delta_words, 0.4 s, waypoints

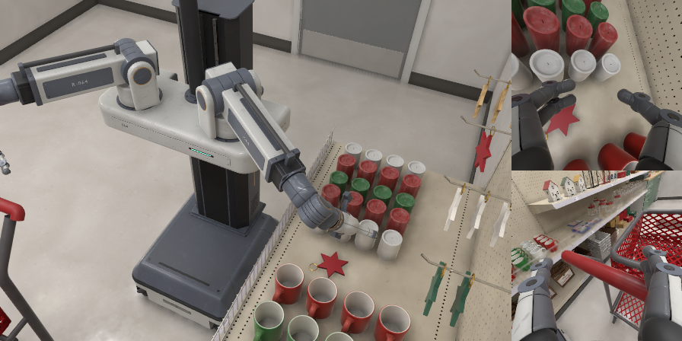R -693 830 793, 25 29 -92, -97 13 -22, 126, tips 0 -75 146, 12 74 147, -12 74 147. L 294 1049 791, 61 73 31, 72 -35 -60, 56, tips 0 37 135, 12 -36 136, -12 -36 136. Camera 1198, 0 71 70, 100 0 0

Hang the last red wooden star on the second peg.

R right 0 L left 36 down 88 away 6 tipaway 18 cw 15 tipleft 12 open 1t500500500i500500500m500500500
